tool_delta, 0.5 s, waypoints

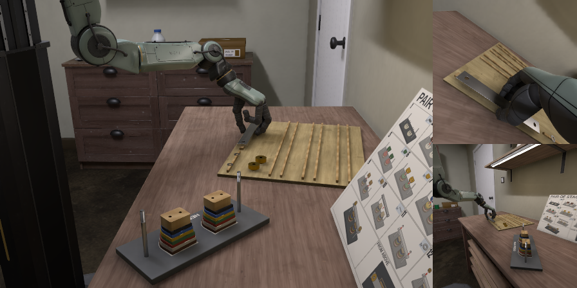R 99 423 1260, 1 100 0, 96 -1 -26, 29, tips 20 32 149, 31 80 150, 8 81 149, -13 48 80. Base. Camera 452, -1 35 94, 100 2 0

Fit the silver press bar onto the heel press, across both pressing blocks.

R500500500500500500479t502527492i499485496m499487496r500500496 B500500500
